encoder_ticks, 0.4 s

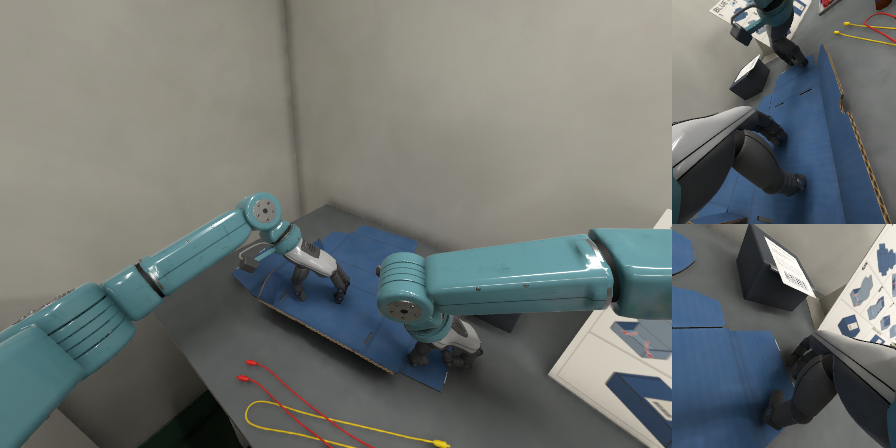R joints 114 15 -114 99 85 -99 161, 508 -128 797, -1 7 -100, 19 -98 -7, 26, tips 16 18 107, 16 75 107, 6 44 75. L joints 82 25 -58 69 89 -76 -49, 617 102 817, 2 0 -100, -11 99 0, 59, tips 15 -12 124, 21 -87 125, 4 -85 125. Torso joints 169. Base. Head 8 31. Camera 217 11 1244, 85 12 -52, 13 -99 0
3350,2215,752,3173,3019,923,3883,26,16,18,107,16,75,107,6,44,75,2983,2332,1389,2833,3066,1182,1487,59,15,-12,124,21,-87,125,4,-85,125,169,0,0,2048,2136,2405

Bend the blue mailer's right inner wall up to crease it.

3341,2198,753,3144,3017,925,3873,26,16,18,107,16,75,107,6,44,75,2961,2332,1386,2814,3067,1195,1460,61,15,-9,125,21,-84,125,4,-85,125,167,0,0,2048,2136,2405
